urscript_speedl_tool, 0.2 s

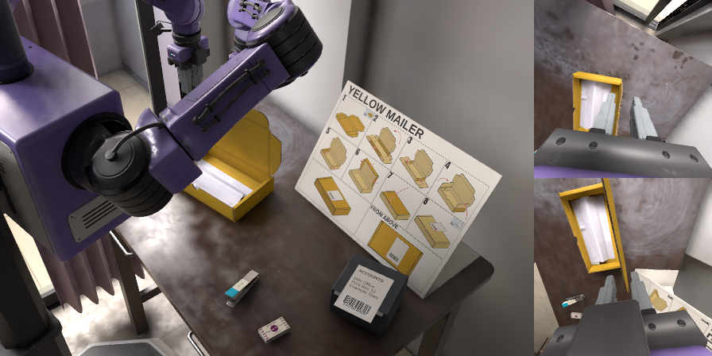R -34 707 1056, 0 100 0, 64 0 77, 27. L -188 758 1188, 0 100 0, 64 0 77, 27. Base. Camera 957, 0 67 74, 100 0 0

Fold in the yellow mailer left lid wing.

speedl(in_tool([-0.005, 0.006, 0.113, 0.00, 0.00, 0.00]), a=5) # right
rq_move(185) # right
speedl(in_tool([-0.007, -0.002, 0.109, 0.00, 0.00, 0.00]), a=5) # left
rq_move(183) # left
set_base([0.000, 0.000, 0.00])
